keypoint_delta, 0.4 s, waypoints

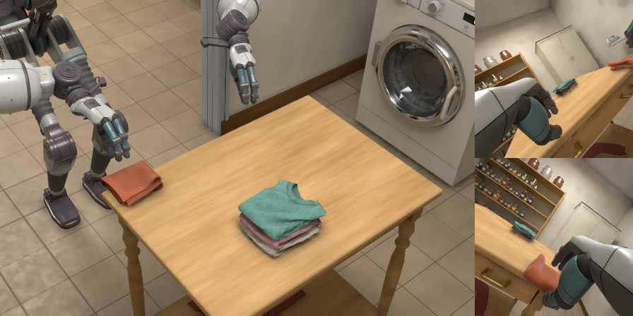R -292 1213 1382, 34 83 -45, 51 -56 -65, 64, tips 21 16 154, 30 100 155, 6 100 154. L 64 1208 1639, 18 82 -55, -23 58 78, 26, tips 21 -35 153, 30 -81 154, 6 -82 154. Base. Camera 2073, 2 66 75, 100 -3 0

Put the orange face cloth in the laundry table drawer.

R475557535553460431528407464t500500500i500500500 L453592557569447453575423483t500500500 B500500500
